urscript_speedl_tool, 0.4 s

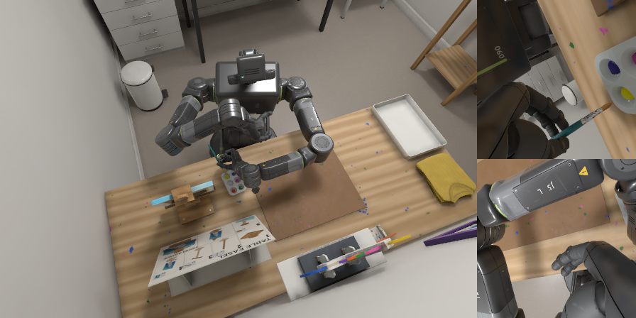R 111 857 555, 68 39 62, -2 86 -52, 72, tips 15 3 124, 24 90 126, 6 90 125, -10 41 66, -21 40 59. L -87 1048 481, -87 47 16, -32 -29 -90, 4, tips 15 -38 124, 24 -57 125, 6 -57 125, -10 -42 56, -22 -41 51. Base. Camera 1145, -1 90 43, 100 1 0

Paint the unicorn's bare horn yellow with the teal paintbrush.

speedl(in_tool([0.000, 0.000, 0.000, 0.00, 0.00, 0.00]), a=5) # right
rq_move(62) # right
set_thumb([0.000, 0.000, 0.000]) # right
set_index([0.000, 0.000, 0.000]) # right
set_middle([0.000, 0.000, 0.000]) # right
set_ring([0.000, 0.000, 0.000]) # right
set_little([0.000, 0.000, 0.000]) # right
speedl(in_tool([0.004, 0.000, -0.001, 0.00, 0.00, 0.00]), a=5) # left
rq_move(255) # left
set_thumb([0.000, 0.000, 0.000]) # left
set_index([0.000, 0.000, 0.000]) # left
set_middle([0.000, 0.000, 0.000]) # left
set_ring([0.000, 0.000, 0.000]) # left
set_little([0.000, 0.000, 0.000]) # left
set_base([0.000, 0.000, 0.000])
